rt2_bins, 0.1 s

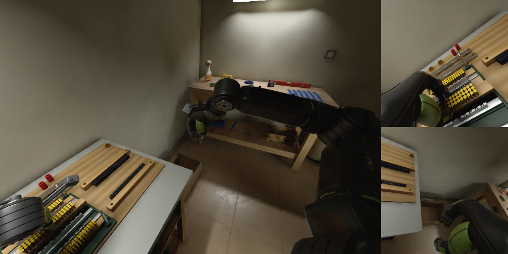R 467 -285 262, -1 0 -100, 100 0 -1, 30, tips 15 24 124, 24 69 125, 6 69 125, -10 40 66, -21 39 59. L 499 221 108, 11 2 -99, -80 -59 -10, 16, tips 15 -31 124, 24 -62 125, 6 -63 125, -10 -42 56, -22 -42 51. Base. Camera 100 -45 590, 73 -42 -54, -50 -87 0

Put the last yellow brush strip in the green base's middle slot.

0 128 128 128 128 128 128 175 128 128 128 128 128 128 128 128 128 128 128 128 128 128 128 128 129 122 128 128 128 252 128 128 128 128 128 128 128 128 128 128 128 128 128 128 128 128 128 128
